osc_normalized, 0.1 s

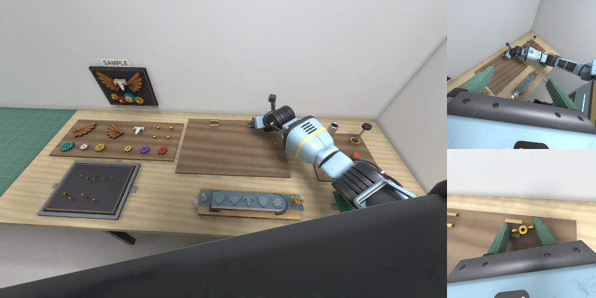R 709 -295 32, 71 6 -71, 8 -100 0, 52. L 401 59 578, 27 -72 -64, -94 -35 0, 110. Base. Head -11 51. Camera 136 -15 596, 62 -12 -78, -20 -98 0

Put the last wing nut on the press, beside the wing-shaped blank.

[0.000, 0.001, -0.002, 0.000, 0.000, 0.000, 0.32, 0.000, 0.000, 0.000, 0.000, 0.000, 0.000, -1.00, 0.000, 0.000, 0.000, 0.000, 0.000]
